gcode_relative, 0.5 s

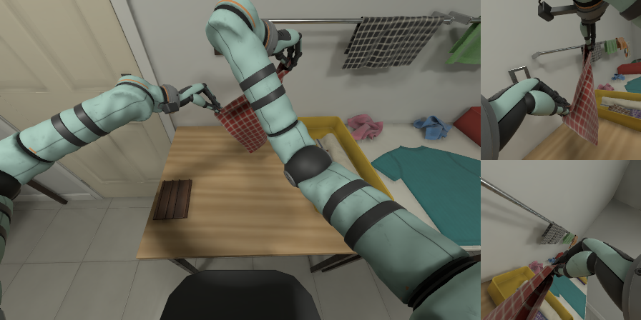R 587 -121 427, 39 -35 -85, 31 -82 48, 0, tips 12 39 104, 18 44 106, 3 37 105. L 540 67 326, 9 -66 -75, -85 34 -40, 0, tips 12 -38 105, 19 -43 106, 3 -38 105. Base. Head 0 46. Camera 115 2 614, 64 0 -77, 0 -100 0

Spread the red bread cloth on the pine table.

T1 G91 G1 X0.2 Y-0.3 Z-0.1
T2 G91 G1 X0.2 Y-0.3 Z-0.1
